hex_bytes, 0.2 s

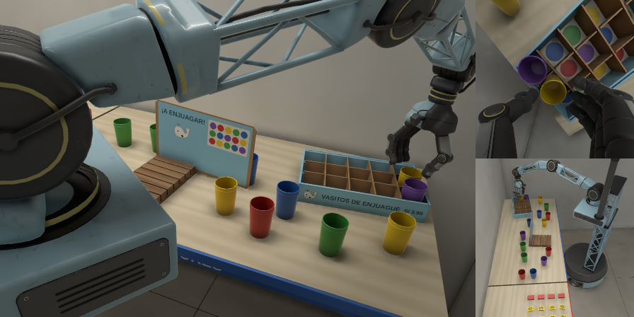R 507 462 853, -10 99 -3, -53 -3 85, 62, tips 0 -43 176, 30 41 178, 0 42 178, -30 41 178. Base. Camera 584, 3 49 87, 100 -5 0

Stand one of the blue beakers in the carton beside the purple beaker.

95F86A7D27F97DE7FC9618007F27FF8008008008008047F4800813800800800800
